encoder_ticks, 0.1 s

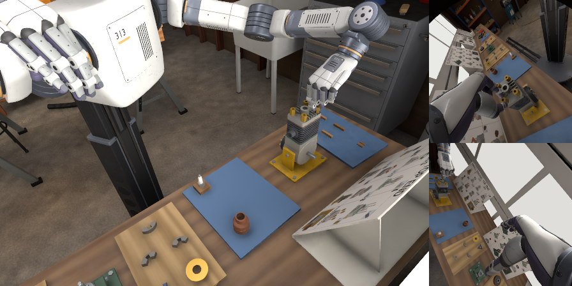R joints 51 117 2 129 -60 86 -145, 293 -346 494, 0 0 -100, 100 0 0, 96, tips 15 -12 123, 21 106 124, 4 106 125, -13 107 122, -28 104 102. L joints 76 13 -54 46 96 -106 -90, 617 86 218, -1 0 -100, 57 82 -1, 2, tips 15 -34 124, 16 -58 125, 7 -45 63, -10 -42 56, -22 -41 51. Torso joints 802. Base. Camera 659 -577 668, -37 65 -67, 91 41 -10
2627,3377,2068,3515,1371,3027,398,96,15,-12,123,21,106,124,4,106,125,-13,107,122,-28,104,102,2917,2192,1429,2571,3135,842,1027,2,15,-34,124,16,-58,125,7,-45,63,-10,-42,56,-22,-41,51,802,0,0,2048

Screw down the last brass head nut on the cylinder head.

2629,3376,2066,3515,1370,3028,398,96,15,-12,123,21,106,124,4,106,125,-13,107,122,-28,104,102,2918,2191,1427,2572,3132,843,1025,0,16,-48,120,18,-45,120,6,-45,63,-10,-44,55,-21,-41,51,802,0,0,2048
